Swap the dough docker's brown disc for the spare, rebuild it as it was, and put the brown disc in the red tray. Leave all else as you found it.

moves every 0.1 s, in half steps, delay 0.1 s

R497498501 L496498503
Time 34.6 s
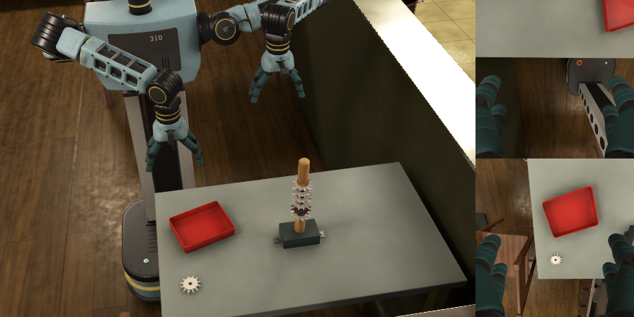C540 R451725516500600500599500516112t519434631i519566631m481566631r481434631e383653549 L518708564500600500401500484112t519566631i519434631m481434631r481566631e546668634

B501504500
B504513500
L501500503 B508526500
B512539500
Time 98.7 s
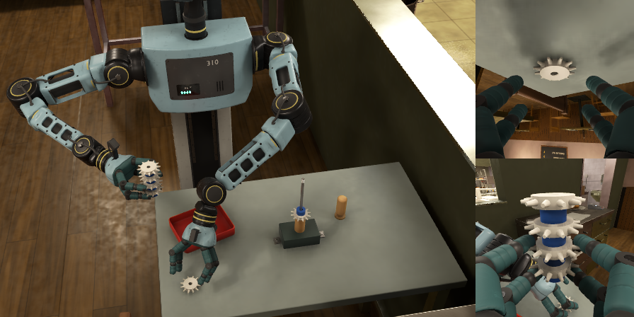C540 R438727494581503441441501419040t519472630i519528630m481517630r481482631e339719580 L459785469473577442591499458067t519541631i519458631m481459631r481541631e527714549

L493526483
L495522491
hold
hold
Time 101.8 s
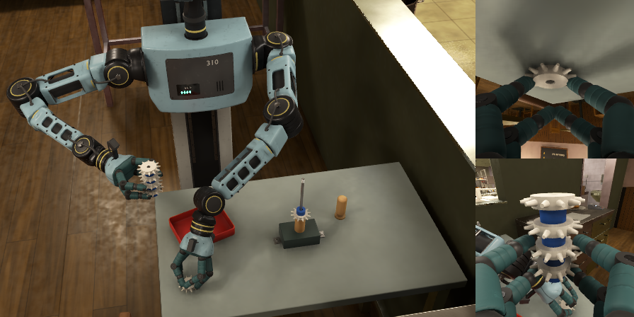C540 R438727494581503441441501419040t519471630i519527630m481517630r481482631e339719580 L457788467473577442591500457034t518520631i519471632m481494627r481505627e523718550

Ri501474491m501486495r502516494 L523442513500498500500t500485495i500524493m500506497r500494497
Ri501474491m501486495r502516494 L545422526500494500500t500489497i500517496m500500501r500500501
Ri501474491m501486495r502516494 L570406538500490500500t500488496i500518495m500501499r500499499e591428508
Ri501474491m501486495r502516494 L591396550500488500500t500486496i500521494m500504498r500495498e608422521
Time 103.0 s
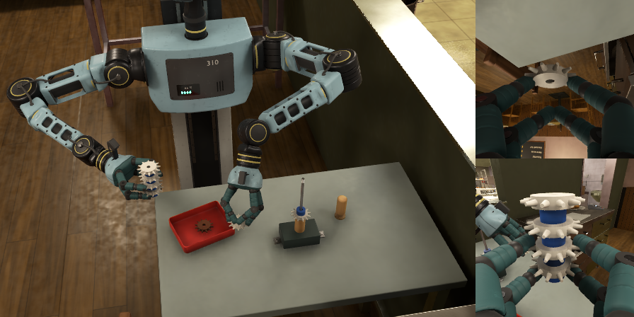C540 R438727494581503441441501419040t519471630i519527630m481517630r481482631e339719580 L496744487483577438596500473033t519520632i519471632m481494627r481505627e567689570

Ri501474491m501486495r502516494 L616386563502484501500
Ri501474491m501486495r502516494 L619394566501484498500
Ri501474491m501486495r502516494 L623402568501484498500
Ri501474491m501486495r502516494 L616434564500484500500
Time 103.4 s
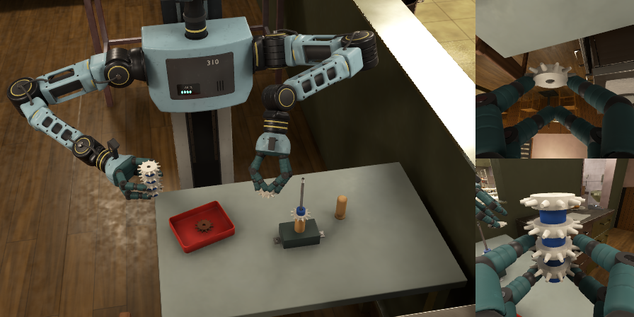C540 R438727494581503441441501419040t519471630i519527630m481517630r481482631e339718580 L515726496488577437598500482033t519520632i519471632m481494627r481505627e579686586

Ri501474491m501486495r502516494 L598478554500486500500
Ri501474491m501486495r502516494 L574516540500490500500
Ri501474491m501486495r502516494 L550536526
Ri501474491m501486495r502516494 L528538516501496498500t499482493i500528491m500509495r500490495
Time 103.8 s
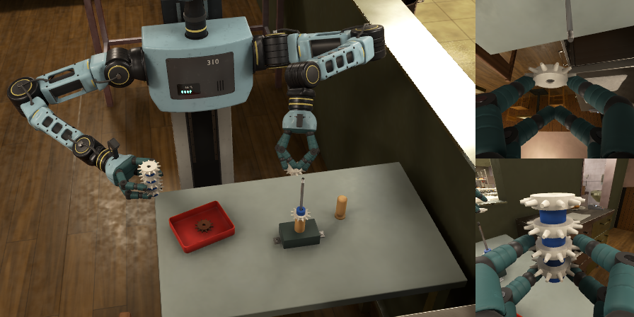C540 R438727494581503441441501419040t519471630i519527630m481517630r481482631e339718580 L530722504492576436599500489033t519520632i519471632m481494627r481505627e585691598

Rt499515497i501474491m501486495r502516494 L513534511t499487496i500520495m500502500r500497499
Ri501474491m501486495r502516494 L504526506t500489497i500517496m500500501r500500499
Ri501474491m502486495r502516494
Ri501475491m502486494r502516493 Lm500501499r500499499
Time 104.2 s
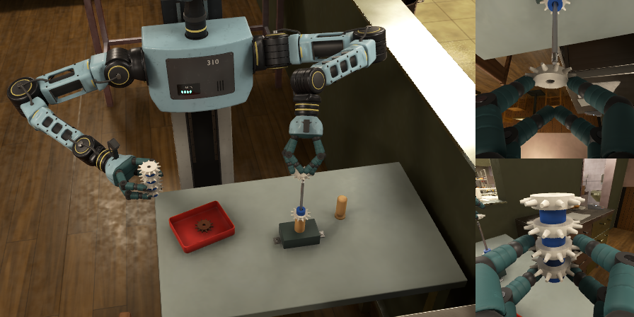C540 R438727494581503441441501419040t518471630i519527630m481517630r481482631e339718580 L533727506494577436599500490034t519521632i519471632m481493628r481506628e586693599

Ri501475491m501486494r502516493
Ri501475491m501486495r502516494
Ri501475491m501486495r502516494
Ri501475491m501486495r502516494
Ri501475491m501486495r502516494 L501500503
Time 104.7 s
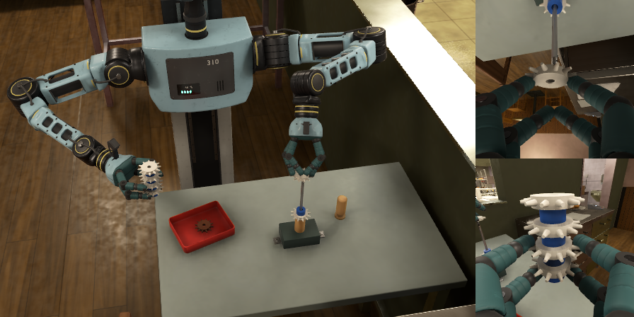C540 R438727494581503441441501419040t518471630i519527630m481517630r481482631e339718580 L533728506494577436599500490034t519521632i519471632m481493628r481507627e586693599

Ri501475491m501486495r502516494 L504502502
Ri501475491m501486495r502516494 L505504503
Ri501475491m501486495r502516494 L506506501
Ri501475491m501486495r502516494 L505508503
Rt500516496i501475491m501486495r502516494 L504510502
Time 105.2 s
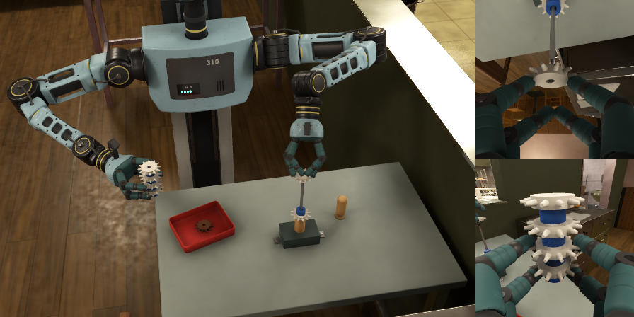C540 R438727494581503441441501419040t518471630i519527630m481517630r481482631e339718580 L534729506494577436599500490034t519521632i519471632m481493628r481507627e586693599

Ri501475491m501486495r502516494 L501510503
Ri501475491m501486495r502516494 L501510503
Ri501475491m501486495r502516494 L501510503
Ri501475491m501486495r502516494
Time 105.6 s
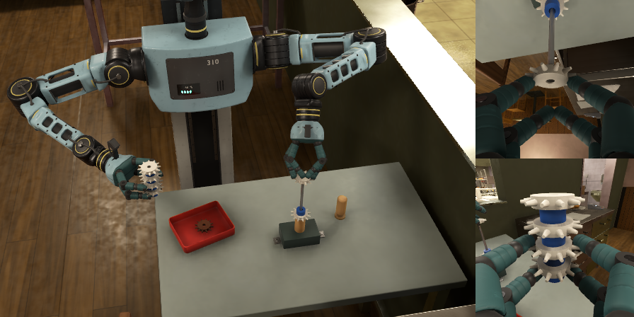C540 R438727494581503441441501419040t519471630i519527630m481517630r481482631e339718580 L534731506494577436599500490034t519521632i519471632m481493628r481507627e586694600

Ri501475491m501486495r502516494
Ri501475491m501486495r502516494
Ri501475491m501486495r502516494
Ri501475491m501486495r502516494
Ri501475491m501486495r502516494
Ri501475491m501486495r502516494 L499502502
Ri501475491m501486495r502516494 L499510502e500496500
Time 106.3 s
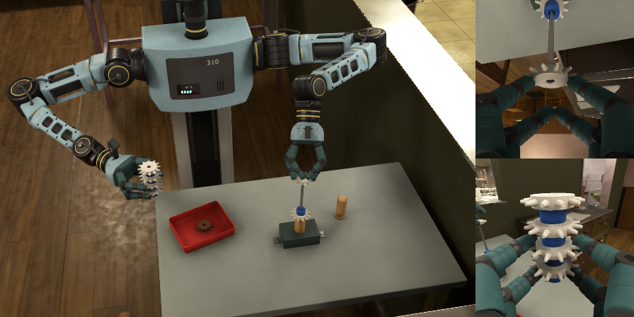C540 R438727494581503441441501419040t519471630i519527630m481517630r481482631e339718580 L534732506494577436599500490034t519521632i519471632m481493628r481507627e586694600

Ri501475491m501486495r502516494 L499526502
Ri501475491m501486495r502516494 L501546503
Ri501475491m501486495r502516494 L501564503
Ri501475491m501486495r502516494 L501578503
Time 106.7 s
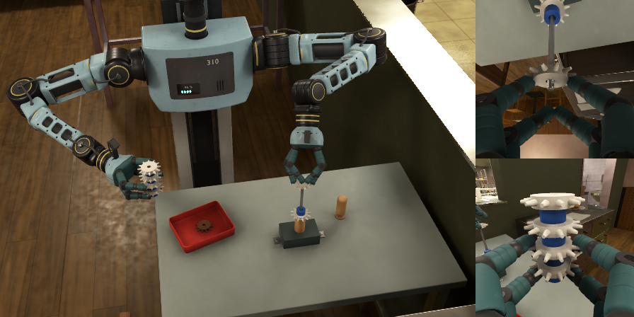C540 R438727494581503441441501419040t519471630i519527630m481517630r481482631e339718580 L534738506494577436599500490034t519521632i519471632m481493628r481507627e586695600

Ri501475491m502486495r502516494 L499582502
Ri501475491m502486495r502516494 L499584502
Ri501475491m502486495r502516494 L501578503
Ri501475491m502486495r502516494 L501564503e498512490
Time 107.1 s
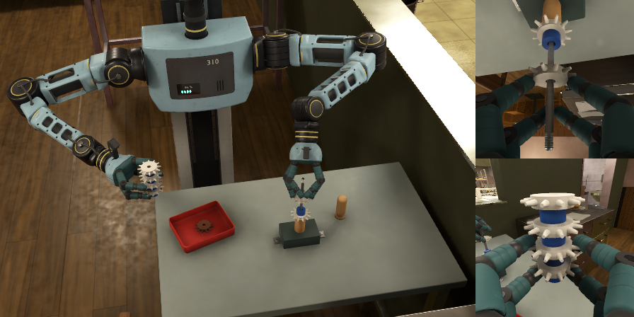C540 R438727494581503441441501419040t519471630i519527630m481517630r481482631e339718580 L534751506494577436599500490034t519521632i519471632m481493628r481507627e587699598

Ri501475491m502486495r502516494 L501550503e499508493
Ri501475491m502486495r502516494 L499534502e497502492
Ri501475491m502486495r502516494 L500522504
Ri501475491m502486495r502516494
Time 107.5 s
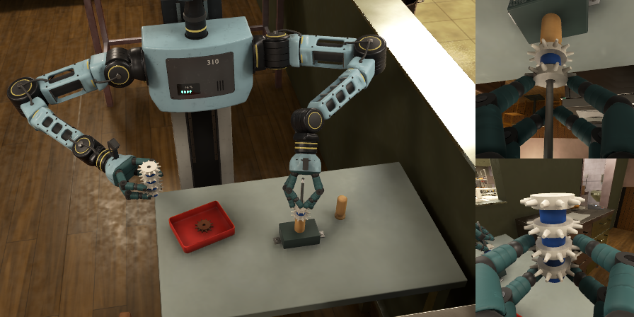C540 R438727494581503441441501419040t519471630i519527630m481517630r481482631e339719580 L534758506494577436599500490034t519520632i519471632m481493628r481507627e586700597

Ri501475491m502486495r502516494
Ri501475491m502486495r502516494 L499500502
Ri501475491m502486495r502515494
Ri501475491m502486495r502515494
Ri501475491m502486495r502516494
Ri501475491m502487495r502516494
Ri501475491m502487495r502516494
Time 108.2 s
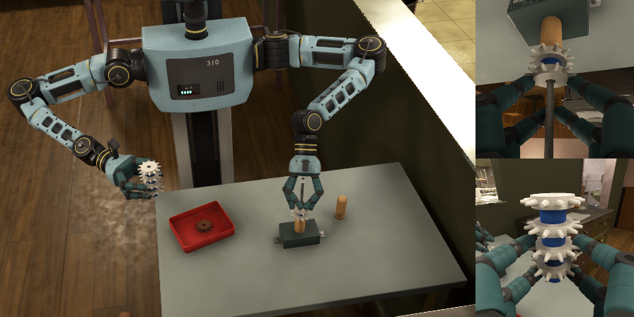C540 R438727494581503441441501419040t519471630i519527630m481517630r481482631e339719580 L534759506494577436599500490034t519521632i519471632m481492628r481507627e586700597

Ri501475491m502486495r502515494 L501500503t500493498i500513497m500497501r500504502
Ri501475491m502486495r502515494 Lt500504499i500503498m500484503r500517503
Ri501475491m502487495r502515494 L500500504t500514499i500495499m500474503r500527503
Ri501475491m502487495r502516494 L502498505t500515499i500492499m500475502r500525502
R507498503i501475491m502487495r502515494 L502494514t500513500i500492500
R515498505i501475491m502487495r502515494 L503488526t500505500i500493500m500492500
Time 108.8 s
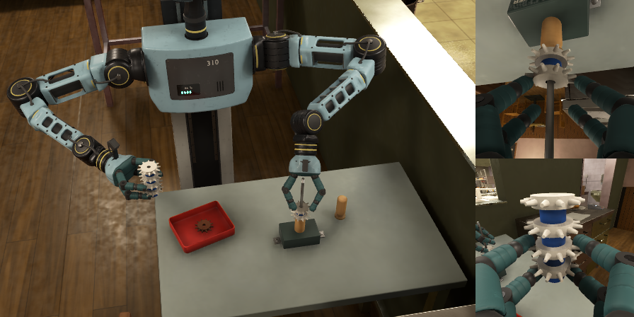C540 R438727494581503441441501419040t519471630i519527630m481517630r481482631e339719580 L534759506494577436599500490051t519534631i519467631m481469631r481531631e587701598

R531498508i501475491m502487495r502515494 L503480548i500498500
R548498512i501475491m502487495r502515494 L507472568
R572498517i501475491m502487495r502515494 L520470578506494505500i500501500
R594498521i502475491m502487495r502515494e539560446 L536470577515486510500
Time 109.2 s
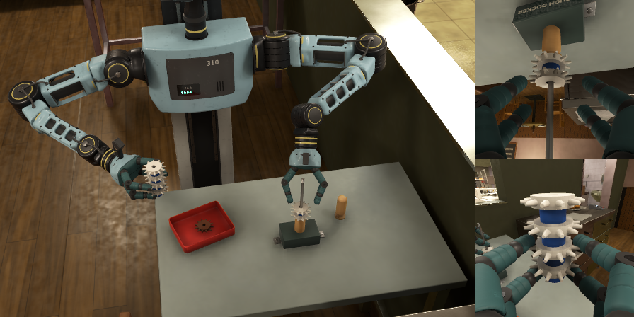C540 R443727495581503441441501419040t519471630i519527630m481517630r481482631e341722576 L535756514494577436600500490058t519537631i519463631m481465631r481535631e589703607

R611498522i502475491m502487495r502515494 L567480563537464520500
R620500522i502475491m502487495r502515494 L597492551559442530500
R623500521i502475491m502487495r502515494 L614514539575420534500
R623500521i502475491m502487495r502515494 L618534532581410530500
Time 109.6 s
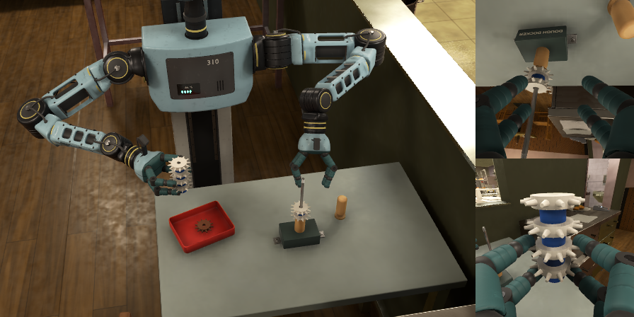C540 R461727498581503441441501419040t519471630i519527630m481517630r481482631e352735566 L546753524496588452599511512057t519537631i519463631m481464631r481535631e590703614

R624498524i502475491m502487495r502515494 L599558525579410520500
R624496524i502475491m502487495r502515494e612566443 L580574518571416510500e486478418
R622496523i502475491m502487495r502515494e617556450 L551572514552438503500
R622498523i502475491m502487495r502515494e621548456 L530558508
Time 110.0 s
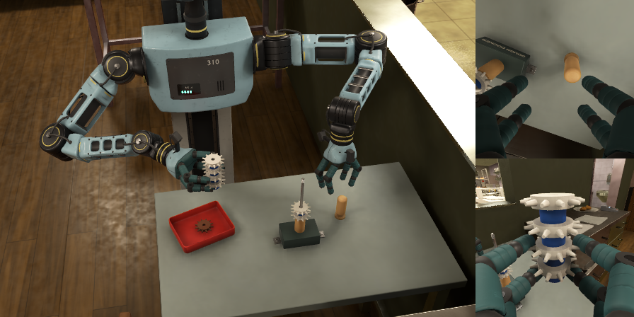C540 R481727501581503441441500419040t519471630i519527630m481517630r481482630e369747556 L562763528498600492580506560057t519537631i519463631m481464631r481536631e588701604

R620498522i502475491m502487495r502515494e624542464 L513536506
R621498525i502475491m502487495r502515494e627536472
R621498525i502475491m502487495r502515494e627528481
R620498522i502475491m502487495r502515494e626520487 L499500502
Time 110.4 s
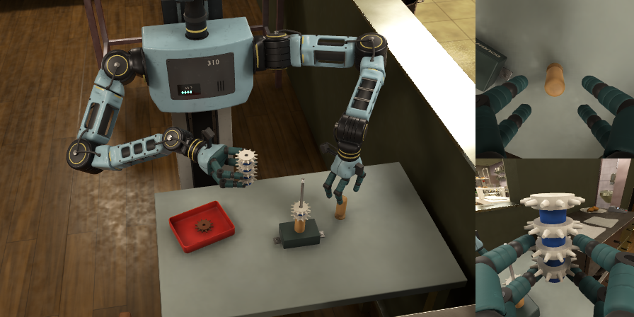C540 R501727504581503441441500419040t519471630i519527630m481517630r481482630e389753551 L565769529499600500573500568057t519537631i519463631m481464631r481536631e588701601

R618498521i502475491m502487495r502515494e622512495
R615498520i502475491m502487495r502515494e618506499
R601500520i502475491m502487495r502515494e604500506
R585500517i502475491m502487495r502515494e588498507
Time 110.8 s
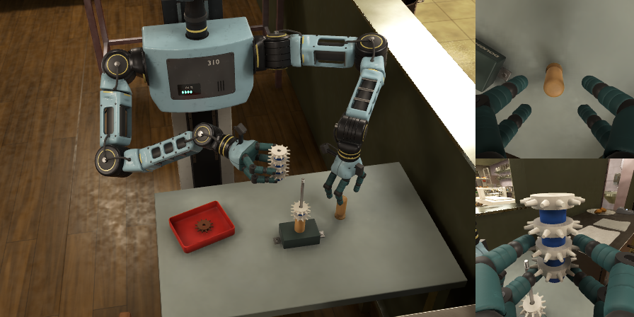C540 R521727507581503441441500419040t519471630i519527630m481517630r481482630e408755550 L565770529500600500573500568057t519537631i519463631m481464631r481536631e588701601

R563500512i502475491m502487495r502515494
R542500509i502475491m502487495r502515494
R522500504i502475491m502487495r502515494
Ri502475491m502487495r502515494
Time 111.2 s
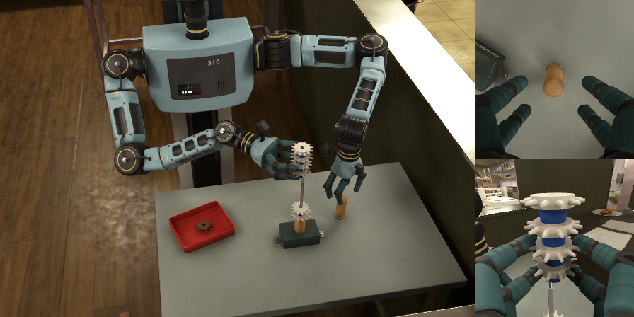C540 R531727509581503441441500419040t519471630i519527630m481517630r481482630e417754551 L565770529500600500573500568057t519537631i519463631m481464631r481536631e588701601

Ri502475491m502487495r502515494
Ri502475491m502487495r502515494
Ri502475491m502487495r502515494
R497498501i502475491m502487495r502515494
Ri502475491m502487495r502515494
Ri502475491m502487495r502515494
R496498500i502475491m502487495r502515494 L496498500
Ri502475491m502487495r502515494
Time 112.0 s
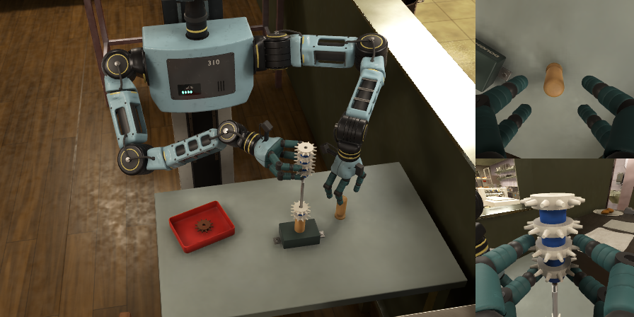C540 R532727509581503441441501419040t519471630i519527630m481517630r481482630e418754551 L565770529500600500573500568057t519537631i519463631m481464631r481536631e588701601

Ri502475491m502487495r502515494
Ri502475491m502487495r502515494
Ri502475491m502487495r502515494
Ri502475491m502487495r502515494
Ri502475491m502487495r502515494
Ri502475491m502487495r502515494
Ri502475491m502487495r502515494
Ri502475491m502487495r502515494
Ri502475491m502487495r502515494
Ri502475491m502487495r502515494
Ri502475491m502487495r502515494 Lt500498500i500502500m500502500r500498500
R496500503i502475491m502487495r502515494 L499502502t500495500i500505500m500505500r500495500
R498504504i502475491m502487495r502515494 L499510502
R498510504i502475491m502487495r502515494 L499526502t500495500i500505500m500505500r500495500
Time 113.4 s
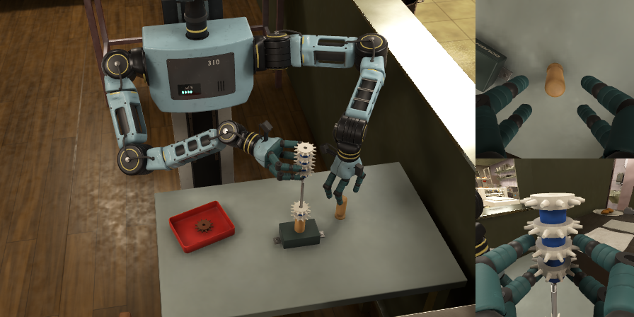C540 R532727509581503441441501419040t519471630i519527630m481517630r481482630e417755551 L565770529500600500573500568052t519534631i519466631m481467631r481533631e588701601

R498514504i502475491m502487495r502515494 L499544502501500498500t500495500i500505500m500505500r500495500
R499516502i502475491m502487495r502515494 L499556502t500495500i500505500m500505500r500495500
R499518502i502475491m502487495r502515494 L499562502t500495500i500505500m500505500r500495500
R497524501i502475491m502487495r502515494 L497554501t500495500i500505500m500505500r500496500
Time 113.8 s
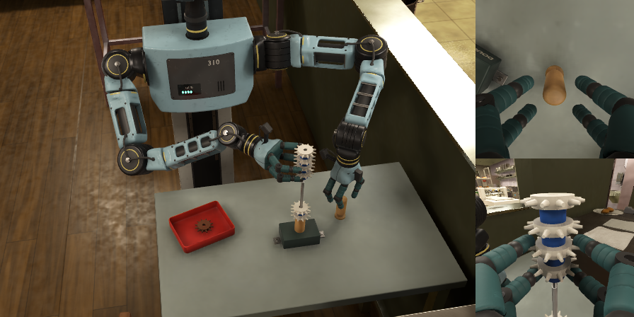C540 R532729509581503441441500419040t519471630i519527630m481517630r481482630e417756553 L565777529500600501573500568041t519528631i519471631m481472631r481528631e587703599

R496530503i502475491m502487495r502515494 L497542501t500495500i500505500m500505500r500496500
R496536503i502475491m502487495r503515494 L496524503t500495500i500505500m500505500r500496500
R496538503i502475491m502487495r503515494e494512513 Lt500495500i500505500m500504500r500496500
R496540503i502475491m502487495r503515494e494512513 Lt500495500i500505500m500504500r500496500
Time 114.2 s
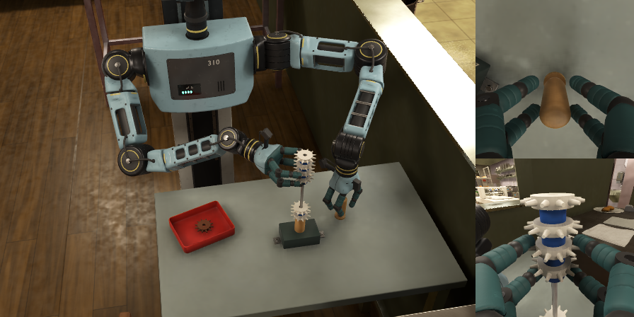C540 R532735509581503441441501419040t519471630i519527630m481517630r481482630e416758555 L565784529500600501573499568029t519522631i519477631m481478631r481523631e587704598

R496540503i502475491m502487495r503515494e493512514 Lt500495500i500505500m500504500r500496500
R496542503i502475491m502487495r503515494e496514518 Lt500495500i500505500m500504500r500496500
R499540502i502475491m502487495r503515494 Lt500495500i500505500m500504500r500496500
R497542501i502475491m502487495r503515494 Lt500495500i500505500m500504500r500496500
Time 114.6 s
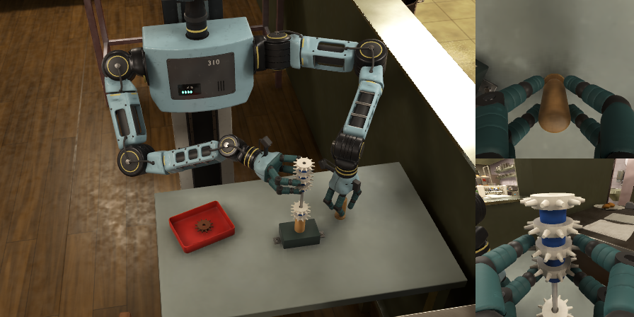C540 R532741509581503441441501419040t519471630i519527630m481517630r481482630e415761558 L565784529500600500573500568017t519516631i519482631m481482631r481519631e587704598

R496540503i502475491m502487495r503515494 Lt500495500i500505500m500504500r500496500
R496542503i502475491m502487495r503515494 Lt500495500i500505500m500504500r500501500
R499544502i502475491m502487495r503515494 Lt500495500i500505500m500504500
R499542502i502475491m502487495r503515494 Lt500495500i500505500m500504500
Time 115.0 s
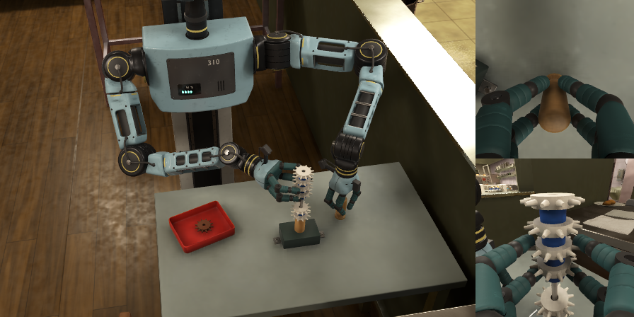C540 R532748509581503441441501419040t519471630i519527630m481517630r481482630e415763562 L565784529500600500573500568006t519509631i519488631m481487631r481516631e587704598

R497540501i502475491m502487495r503515494 Lt500495500i500505500m500499500
R496534503i502475491m502487495r503515494e500508513 Li500505500
R496528503i502475491m502487495r503515494 Lt500498499i500503499m500502500r500498500
Ri502475491m502487495r503515494 Lt500493496i500511495m500512496r500489497
